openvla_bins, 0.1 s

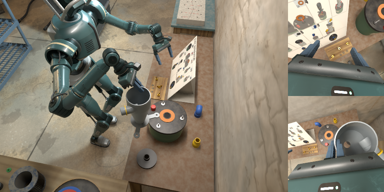R -12 -33 955, 57 59 57, -18 77 -61, 6. L 146 -246 1402, 36 83 42, -75 53 -40, 100. Base. Camera 1198, -1 -62 -78

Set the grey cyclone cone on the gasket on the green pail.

137 125 133 128 132 134 0 128 128 128 128 128 128 232 128 128 128
